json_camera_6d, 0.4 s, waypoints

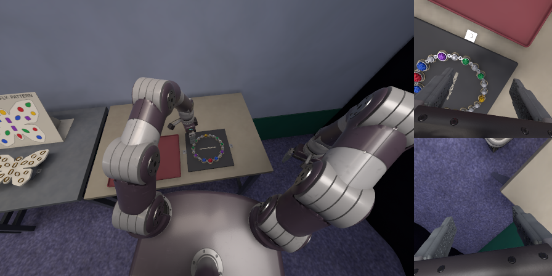R 417 123 700, -1 55 83, -87 -41 27, 94. L -95 -20 835, 0 55 83, -37 -78 51, 94. Base. Camera 790, 0 -55 -83
{"right": {"position": [0.417, 0.123, 0.700], "rotation": [-0.489, 0.724, -0.486, -0.872, -0.410, 0.267], "gripper": 0.094}, "left": {"position": [-0.095, -0.020, 0.835], "rotation": [-0.929, 0.309, -0.202, -0.369, -0.776, 0.512], "gripper": 0.094}, "base": [0.000, 0.000, 0.000]}

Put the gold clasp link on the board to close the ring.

{"right": {"position": [0.417, 0.123, 0.700], "rotation": [-0.489, 0.725, -0.485, -0.872, -0.409, 0.268], "gripper": 0.094}, "left": {"position": [-0.182, 0.010, 0.784], "rotation": [-0.842, 0.447, -0.302, -0.540, -0.698, 0.470], "gripper": 0.094}, "base": [0.000, 0.000, 0.000]}
